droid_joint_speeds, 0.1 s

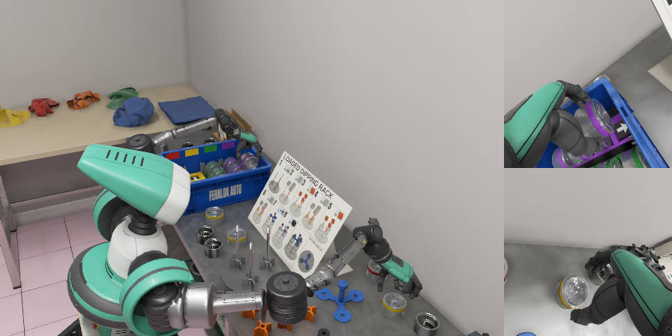R joints 113 32 -96 56 62 -76 66, 749 -303 80, 0 -2 -100, 78 -62 1, 74, tips 15 3 125, 24 91 125, 6 91 126, -10 40 66, -21 39 59. L joints 136 68 -110 72 96 -64 3, 634 477 164, 0 0 -100, -100 1 0, 59, tips 14 -9 124, 23 -84 125, 6 -83 125, -10 -43 55, -22 -42 51. Torso joints 143. Base. Camera -87 -1046 1059, 38 79 -49, 90 -43 1

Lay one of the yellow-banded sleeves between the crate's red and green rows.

[-0.14, 0.03, -0.01, 0.06, -0.09, 0.11, 0.11, 0.24, 0.000, 0.000, 0.000, 0.000, 0.000, 0.000, 0.000, 0.000, 0.000, 0.000, 0.000, 0.000, 0.000, 0.000, 0.000, -0.26, 0.15, -0.03, 0.23, -0.11, 0.32, 0.10, 0.54, 0.000, 0.000, 0.000, 0.000, 0.000, 0.000, 0.000, 0.000, 0.000, 0.000, 0.000, 0.000, 0.000, 0.000, 0.000, 0.000, 0.000, 0.000, 0.00]
